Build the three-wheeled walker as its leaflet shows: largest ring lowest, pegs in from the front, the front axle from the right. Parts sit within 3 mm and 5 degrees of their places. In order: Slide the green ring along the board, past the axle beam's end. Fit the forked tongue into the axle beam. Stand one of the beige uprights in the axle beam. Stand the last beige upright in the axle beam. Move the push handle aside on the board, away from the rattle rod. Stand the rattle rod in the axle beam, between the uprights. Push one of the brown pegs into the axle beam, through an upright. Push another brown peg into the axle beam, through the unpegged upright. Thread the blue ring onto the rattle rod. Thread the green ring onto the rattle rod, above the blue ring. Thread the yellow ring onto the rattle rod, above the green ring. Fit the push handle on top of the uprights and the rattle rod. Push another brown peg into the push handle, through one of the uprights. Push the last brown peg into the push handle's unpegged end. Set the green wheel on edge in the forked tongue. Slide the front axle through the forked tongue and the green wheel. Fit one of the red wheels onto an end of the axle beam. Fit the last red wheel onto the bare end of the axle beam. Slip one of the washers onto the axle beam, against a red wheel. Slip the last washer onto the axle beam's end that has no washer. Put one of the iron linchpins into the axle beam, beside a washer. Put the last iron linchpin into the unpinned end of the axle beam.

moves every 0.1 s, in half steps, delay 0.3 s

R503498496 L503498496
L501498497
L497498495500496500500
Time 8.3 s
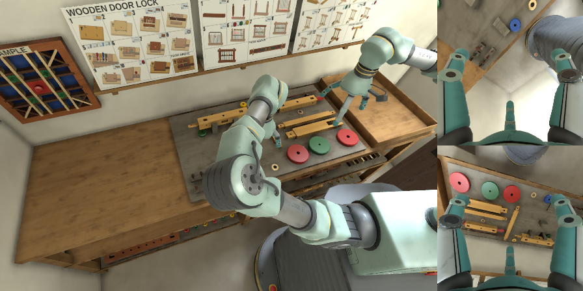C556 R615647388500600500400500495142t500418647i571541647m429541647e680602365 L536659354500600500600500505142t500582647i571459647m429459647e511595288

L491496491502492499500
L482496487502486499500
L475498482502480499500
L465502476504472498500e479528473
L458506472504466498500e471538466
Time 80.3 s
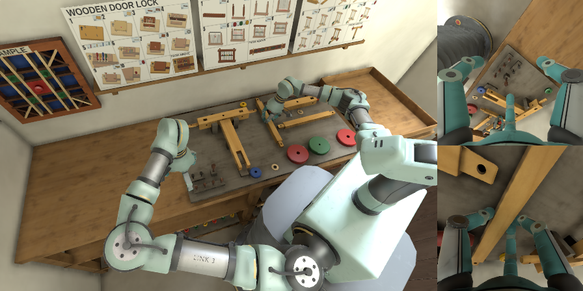C556 R572736450474596493407473474019t500463647i506505646m495505647e649670418 L473680337500600500400500505100t500558647i550471647m450471647e459630268

hold
hold
R501498497
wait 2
R504484498
R509468500
R514446501501502502500
R521430500498502505500
R524430499494506514500
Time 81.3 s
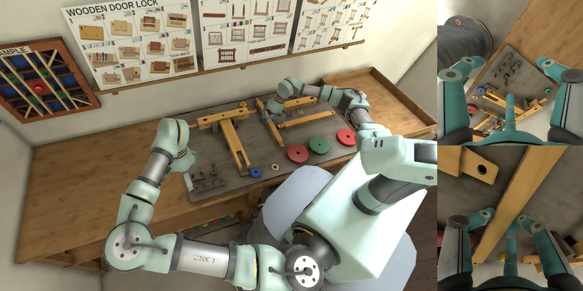C556 R573736449474596492407473474018t500463647i505505646m495505646e649669418 L473680337500600500400500505100t500558647i550471647m450471647e459630268

R526438493491508525500
R529450491486514534500
R530458489485516540500
R530460489482516543500
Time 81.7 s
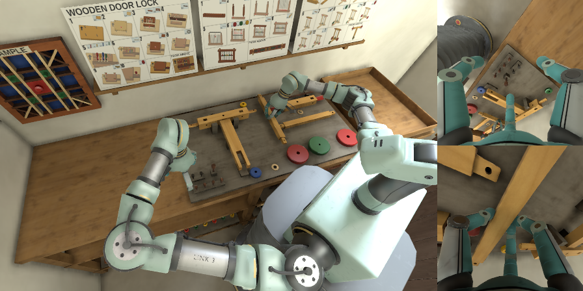C556 R576726450470595492408468477018t500463647i505505646m495505646e655665417 L473680337500600500400500505100t500558647i550471647m450471647e459630268

R527462488482516543500
R527462488482516543500
R526462489482516543500
R526460489480516544500
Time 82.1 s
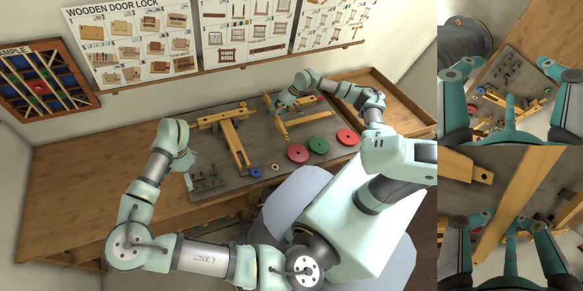C556 R580720448449585487416448488018t500463647i505505646m496505646e668665412 L473680337500600500400500505100t500558647i550471647m450471647e459630268

R523460488479516543500
R521460489477516542500
R519460490477516542500
R518460491477516542500
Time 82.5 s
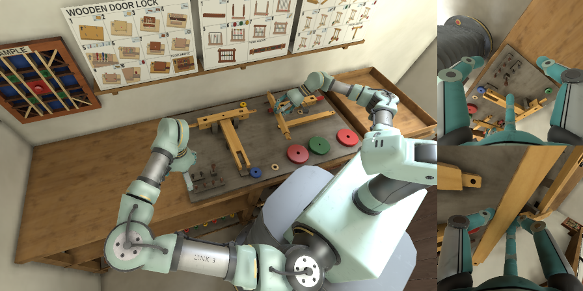C556 R583714447429569484430428501018t500463647i505505646m496505646e677663407 L473680337500600500400500505100t500558647i550471647m450471647e459630268

R516460492476516540500
R515458490473516539500
R512458489473516539500
R511456490471516540500
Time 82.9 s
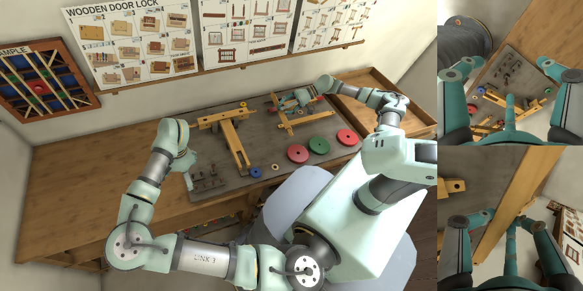C556 R586708446414549484449416517018t500463647i505505646m496505646e683662403 L473680337500600500400500505100t500558647i550471647m450471647e459630268

R507456492471516540500
R505456493470516538500
R503456494469516536500
R501456493469514536500
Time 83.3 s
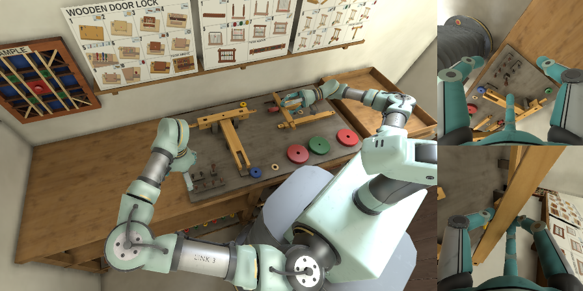C556 R587701445405527486470411533018t500463647i505505646m496505646e686661401 L473680337500600500400500505100t500558647i550471647m450471647e459630268

R498454492469514535500
R496454493467514536500e504506495
R494452494466514534500
R492452493466514534500
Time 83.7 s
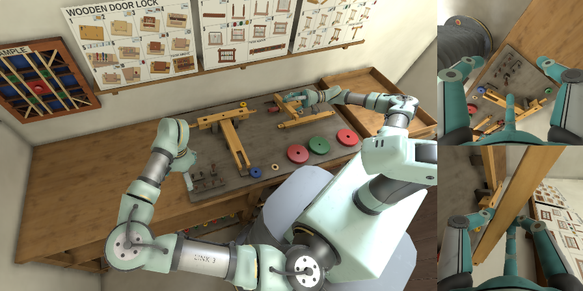C556 R588694444400505492491414550018t500463647i505505646m496505646e688661399 L473680337500600500400500505100t500558647i550471647m450471647e459630268

R488452495465514532500
R486452494465516532500
R481452494462516531500
R477452494462516531500
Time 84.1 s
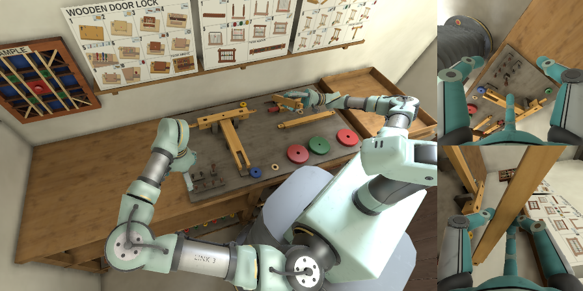C556 R587686444401486500511425565018t500463647i505505646m495505646e689661399 L473680337500600500400500505100t500558647i550471647m450471647e459630268

R473450496461514529500
R470450495462516527500
R467450497462516527500
R460450496461518525500
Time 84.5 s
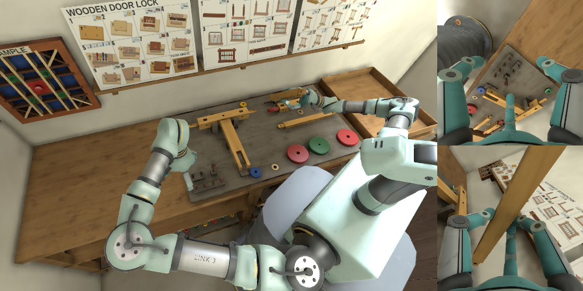C556 R584679444405470513529443577018t500463647i505505646m495505646e689663398 L473680337500600500400500505100t500558647i550471647m450471647e459630268

R453452497460518523500
R448450496459518521500
R443452494458520520500e464576501
R435454493460520519500e447576512
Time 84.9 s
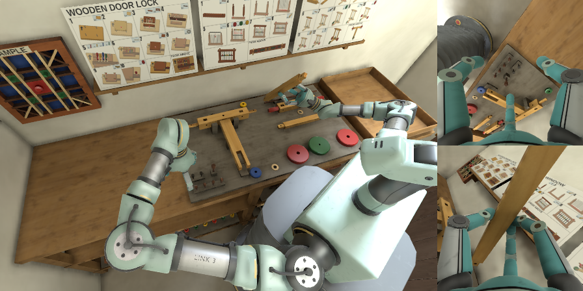C556 R578671445412462529543466584018t500463647i505505646m495505646e688669397 L473680337500600500400500505100t500558647i550471647m450471647e459630268

R428456493461522516500e429570524
R417460492462524513500
R408464492460526510500
R395472490463530506500
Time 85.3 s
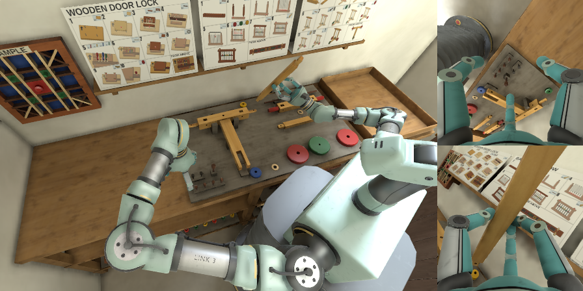C556 R569664446421461548555490583018t500463647i505505646m495505646e681680399 L473680337500600500400500505100t500558647i550471647m450471647e459630268

R385480488462532502500
R374488485467534497500
R367494480469536494500
R363504475474538489500
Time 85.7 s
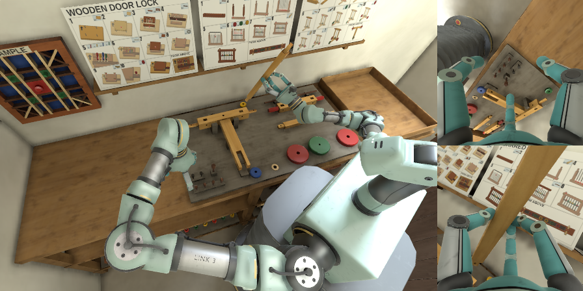C556 R555658446433467566567511573018t500463647i505505646m495505646e660691405 L473680337500600500400500505100t500558647i550471647m450471647e459630268

R359510473476538485500
R360520470482538483500
R361528467484538479500
R364538465490538476500
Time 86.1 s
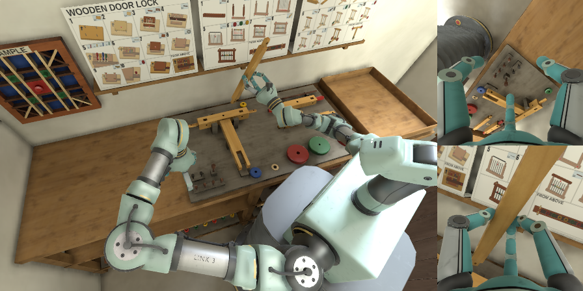C556 R534659444447482583581520556018t500463647i505505646m495505646e623700406 L473680337500600500400500505100t500558647i550471647m450471647e459630268

R368544464493538474500
R379544464496534475500e343474418
R394542466498530479500e367466423
R421532474498522483500
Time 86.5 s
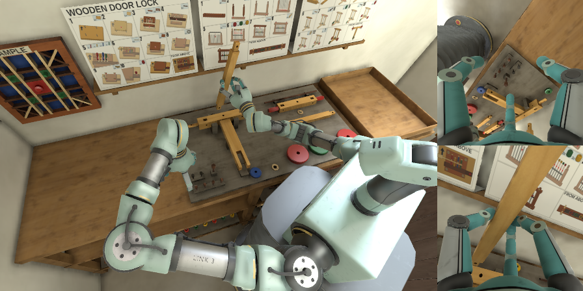C556 R512664440465494593592513536018t500463647i505505646m495505646e590701395 L473680337500600500400500505100t500558647i550471647m450471647e459630268

R447522481499516489500
R472510490499508494500
hold
hold
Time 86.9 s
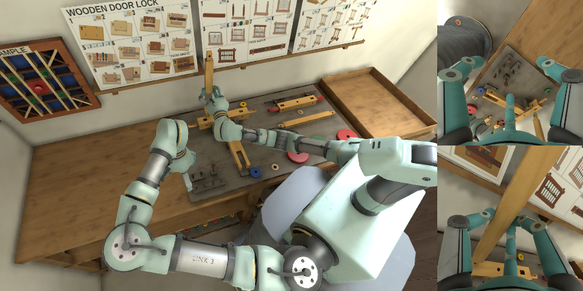C556 R495671435480499598598502520018t500463647i505505646m495505646e571697384 L473680336500600500400500505100t500558647i550471647m450471647e459630268

R504498498500500500500
hold
hold
hold
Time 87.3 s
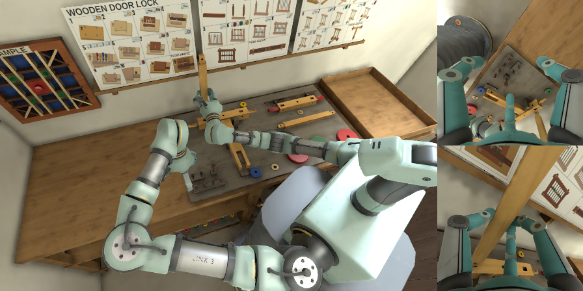C556 R492672434483500598598500517018t500463647i505505646m495505646e569696382 L473680337500600500400500505100t500558647i550471647m450471647e459630268

R504496500
hold
R508494503
hold
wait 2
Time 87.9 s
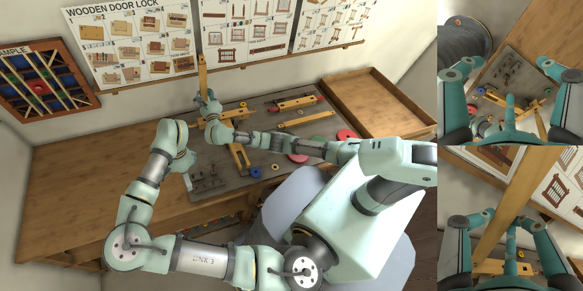C556 R492673434483500598598500517018t500463647i505505646m495505646e569696382 L473680337500600500400500505100t500558647i550471647m450471647e459630268

hold
R504498500500498500500
R503500501500494500500
R504502503500492500500
R504506503500490500500
R504506503
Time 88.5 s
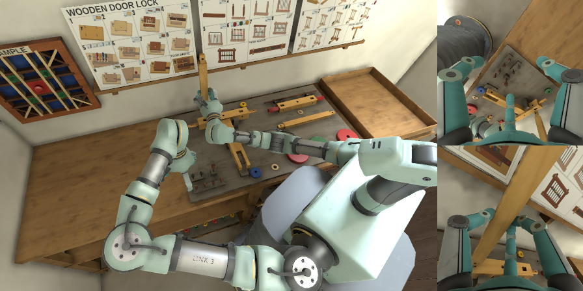C556 R493672435482500598598500518018t500463647i505505646m495505646e570696383 L473680337500600500400500505100t500558647i550471647m450471647e459630268

R503510501
R504510500
R504512500
R504510500
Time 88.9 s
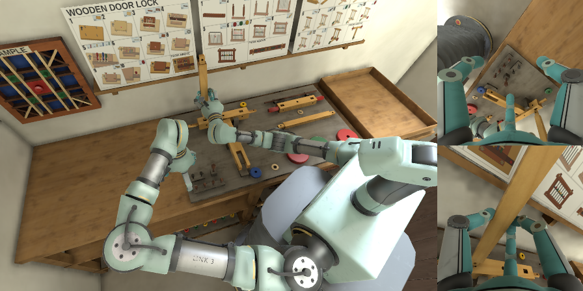C556 R493674435478500597597500522018t500463647i505505646m495505646e572697384 L473680337500600500400500505100t500558647i550471647m450471647e459630268

R504512500
R504516500
R504496500500500500500
hold
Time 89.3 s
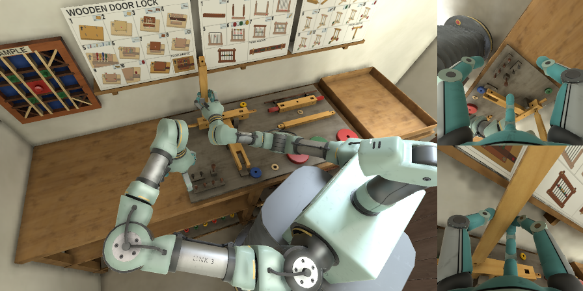C556 R492675435477499597597500523018t500463647i505505646m496505646e573698384 L473680336500600500400500505100t500558647i550471647m450471647e459630268

Rt500532487m530480470
hold
hold
hold
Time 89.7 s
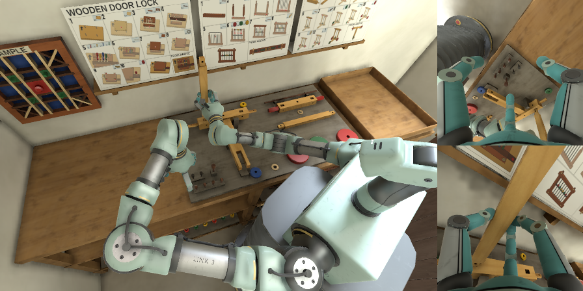C556 R493675435477499597597500523018t500463647i505505646m496505646e573698384 L473680336500600500400500505100t500558647i550471647m450471647e459630268

R504492498
R504486500
hold
hold
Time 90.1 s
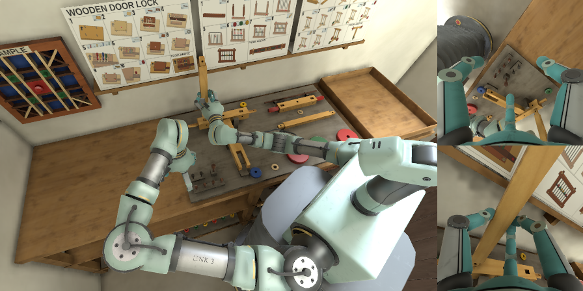C556 R493675435477499597597500523018t500463647i505505646m496505646e573698384 L473680336500600500400500505100t500558647i550471647m450471647e459630268

R504492498
hold
hold
hold
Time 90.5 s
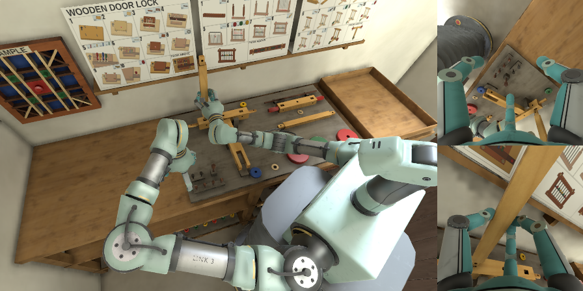C556 R493674435477499597597500523018t500463647i505505646m496505646e573698384 L473680337500600500400500505100t500558647i550471647m450471647e459630268

hold
R503496501498500501500
R502496499
hold
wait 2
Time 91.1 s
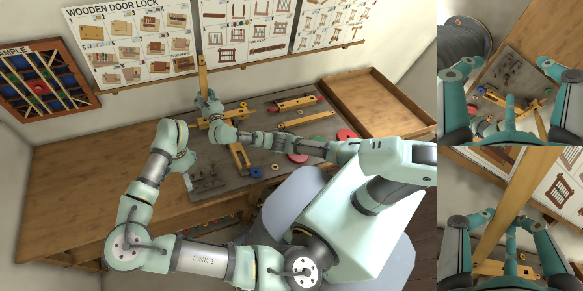C556 R493674435477499597597500523018t500463647i505505646m496505646e572698384 L473680337500600500400500505100t500558647i550471647m450471647e459630268

hold
R505498502500496500500
R506500503501494502500
R507504505501492502500
R506506503
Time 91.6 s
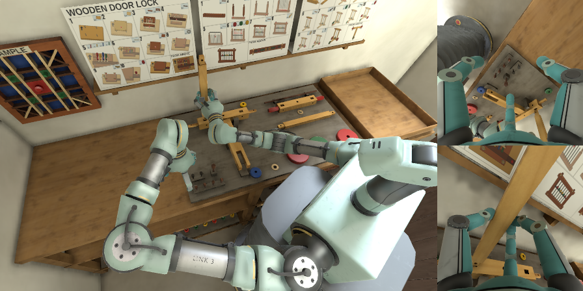C556 R492674435477500597597500523018t500463647i505505646m496505646e572698384 L473680337500600500400500505100t500558647i550471647m450471647e459630268

R506508503
R504510500
R504512500
R504514498
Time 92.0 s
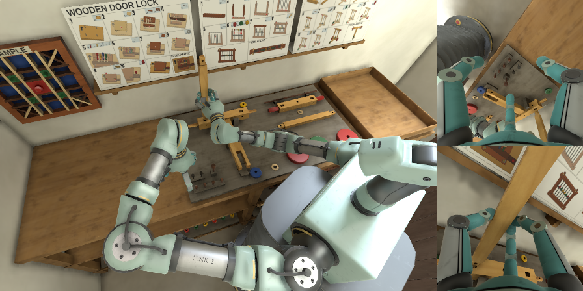C556 R493675436474499596596501526018t500463647i505505646m496505646e575699385 L473680337500600500400500505100t500558647i550471647m450471647e459630268

R504496500500500500500
hold
R504496503
hold
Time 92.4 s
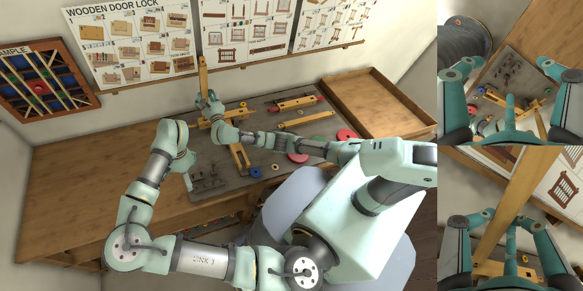C556 R493675435473498596596501527018t500463647i506505646m496505646e575699385 L473680336500600500400500505100t500558647i550471647m450471647e459630268

hold
hold
R504496498
R504492498497500499500
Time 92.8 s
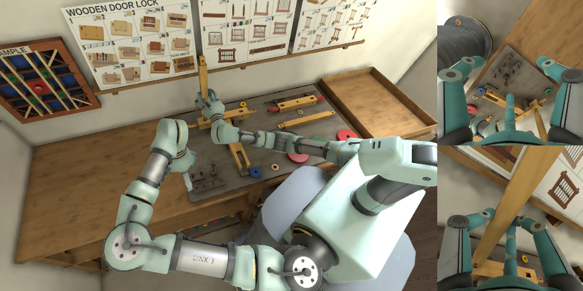C556 R493675436474499596596501526018t500463647i505505646m496505646e575699385 L473680337500600500400500505100t500558647i550471647m450471647e459630268

R503486501
hold
hold
R504492498
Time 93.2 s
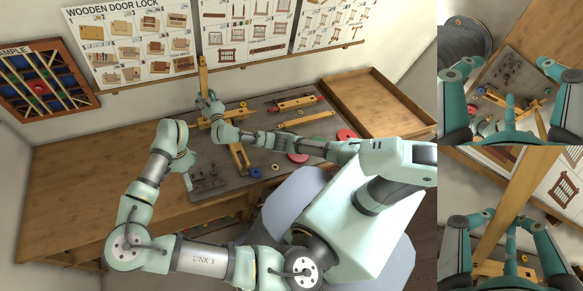C556 R493675436474500596596501526018t500463647i505505646m496505646e575699385 L473680337500600500400500505100t500558647i550471647m450471647e459630268

hold
hold
hold
R503498496
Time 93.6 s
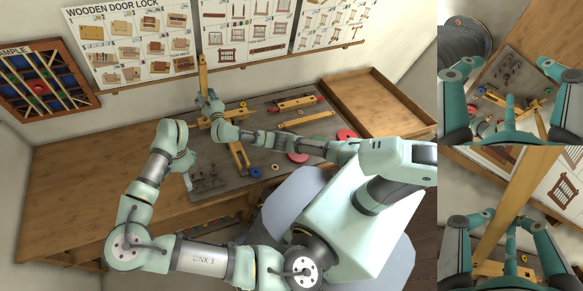C556 R493674436474500596596501526018t500463647i505505646m496505646e574698385 L473680337500600500400500505100t500558647i550471647m450471647e459630268

R503498494501498502500
R503502492
R503504492
R503508494
R503510496
R504510498
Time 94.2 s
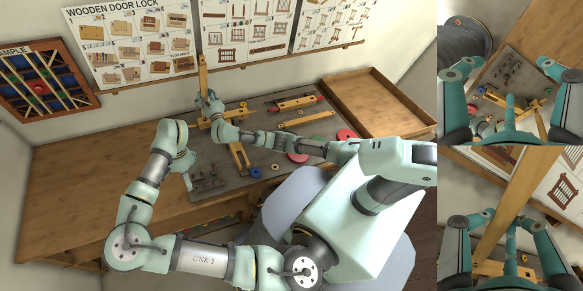C556 R492674435473500596596501527018t500463647i505505646m496505646e575699385 L473680337500600500400500505100t500558647i550471647m450471647e459630268

R504510500
R504510500
R504512500
R504512500
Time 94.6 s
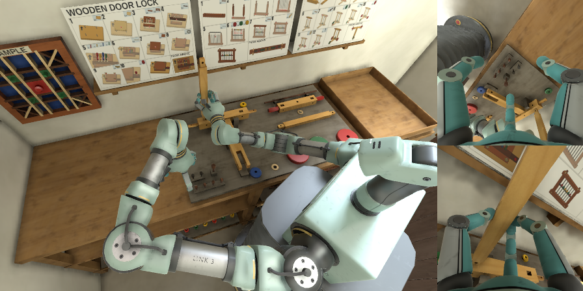C556 R492676435473500596596501527018t500463647i505505646m496505646e575700384 L473680337500600500400500505100t500558647i550471647m450471647e459630268

R504512500
R504510500
R503510501
R503510501
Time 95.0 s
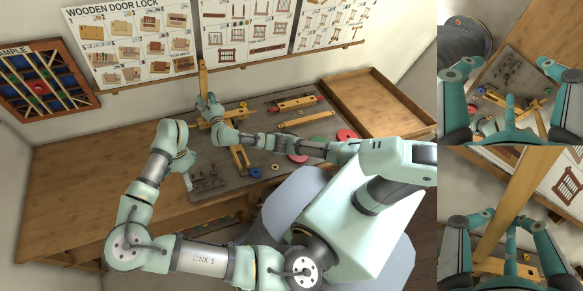C556 R492679435473500596596501527018t500463647i505505646m496505646e576701384 L473680337500600500400500505100t500558647i550471647m450471647e459630268

R504512500
R504512498
R504510498
R504510500
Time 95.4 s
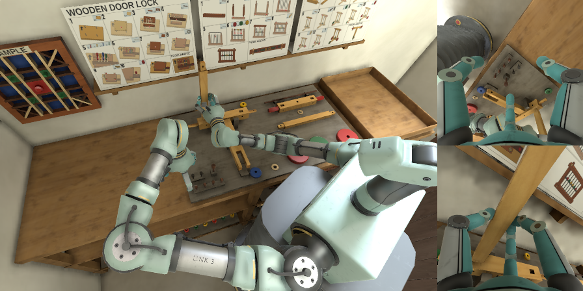C556 R492681435473500596596501527018t500463647i505505646m496505646e576702384 L473680337500600500400500505100t500558647i550471647m450471647e459630268

R504510500
R504508500
hold
hold
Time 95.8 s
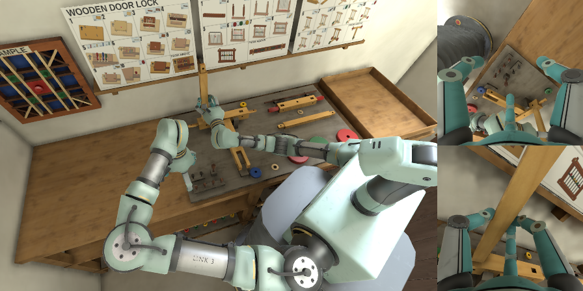C556 R492683435473500596596501527018t500463647i505505646m496505646e577703383 L473680337500600500400500505100t500558647i550471647m450471647e459630268

hold
R503498501500500500500
hold
hold
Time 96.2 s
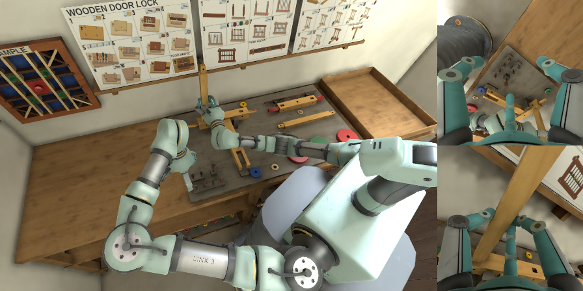C556 R493684435473499596596502527018t500463647i505505646m496505646e577703383 L473680336500600500400500505100t500558647i550471647m450471647e459630268

hold
Rt500528490i473483477m527482476
R504500498t500512497i488492492m513492492
R504502498t500499500i501500500m499500500
Rt500498500i503501500m497501500
R504502498t500498499i503501499m496501499
Rt500497499i503501499m496501499
Rt500491500i516508500m484508500
Rt500488500i524513501m474513500
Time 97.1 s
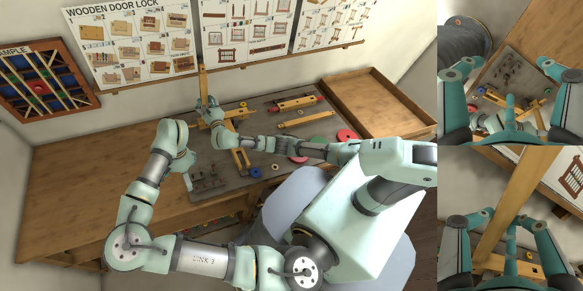C556 R493684435473499596596502527024t500460647i508506646m493506647e577703383 L473680336500600500400500505100t500558647i550471647m450471647e459630268

Rt500493501
Rt500501500i512506500m487506500
Rt500505500i504502500m496502500
Rt500506500
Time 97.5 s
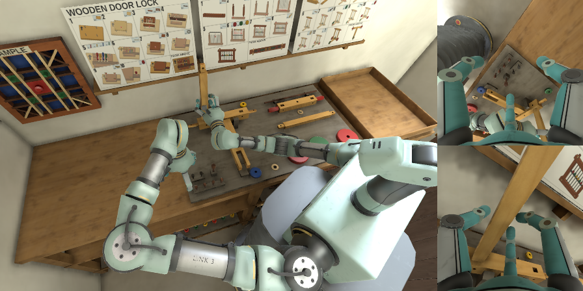C556 R493685435473499596596502527057t500450646i526515646m475515646e577703383 L473680337500600500400500505100t500558647i550471647m450471647e459630268

Rt500506500
Rt500507500
Rt500506500
Rt500504500
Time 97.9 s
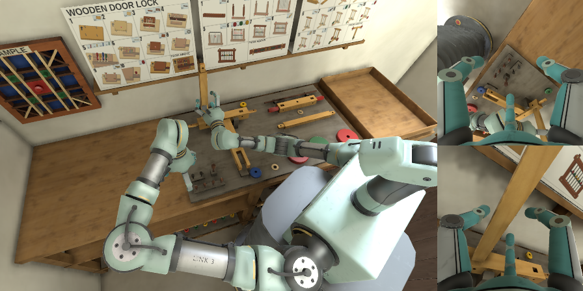C556 R493685435473499596596502527064t500455647i533519647m467519646e577703383 L473680337500600500400500505100t500558647i550471647m450471647e459630268

hold
hold
hold
hold
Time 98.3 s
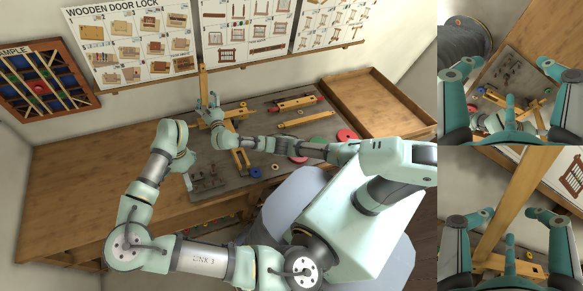C556 R493685435473499596596502527060t500461647i533519647m467519646e577703383 L473680336500600500400500505100t500558647i550471647m450471647e459630268

hold
R507498487
R511498474
R519498454
R526498441498502501500
R534500448496510505500
R542502464492518511500
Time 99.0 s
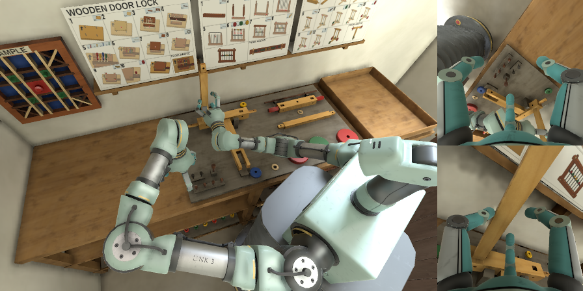C556 R493685432473499596596501527060t500461647i533519647m467519646e577705382 L473680337500600500400500505100t500558647i550471647m450471647e459630268

R551504489489528517500
R556506507484536522500
R562508519483540523500e478498475
R564508523481540524500
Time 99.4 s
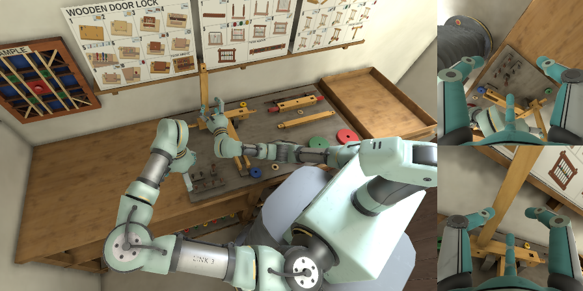C556 R499685425480502598598507520060t500462647i533519647m467519646e577709376 L473680336500600500400500505100t500558647i550471647m450471647e459630268

R572506525482540525500
R577504525481538528500
R582502527481538528500
R586500525479536529500
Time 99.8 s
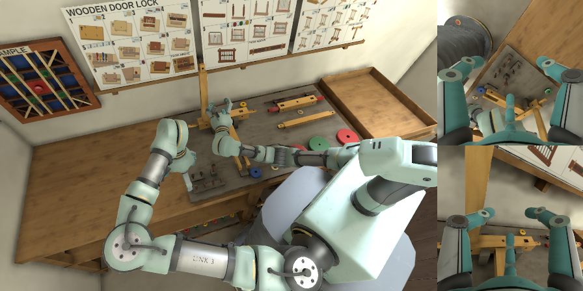C556 R509687428500510599598520498060t500462647i533519647m467519646e574709372 L473680337500600500400500505100t500558647i550471647m450471647e459630268

R591498527479536529500
R597498526478534532500
R602496525478534532500e499502494
R606496525477532533500e498500496
